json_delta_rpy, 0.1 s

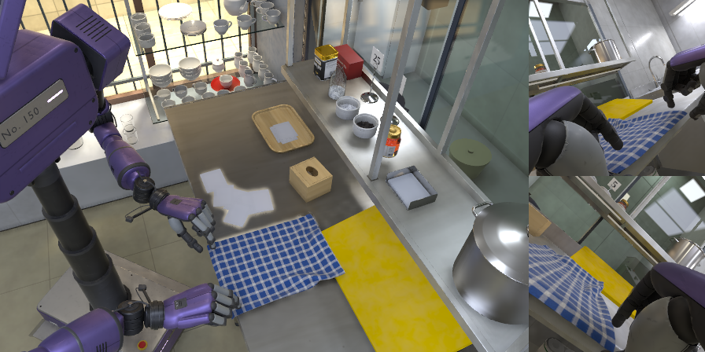R 739 -44 21, 52 36 -77, 58 52 63, 28, tips 26 44 217, 26 120 220, 11 76 129, -17 70 116, -37 69 104. L 529 160 23, 65 -20 -73, -76 -12 -64, 29, tips 26 -43 217, 29 -121 220, 9 -76 130, -18 -70 116, -37 -68 104. Camera 1171 -641 1476, -29 62 -73, 91 42 -1

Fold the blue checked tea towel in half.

{"right": {"position": {"x": 2.2, "y": 2.6, "z": -3.6}}, "left": {"position": {"x": 3.2, "y": 2.7, "z": -3.8}}}
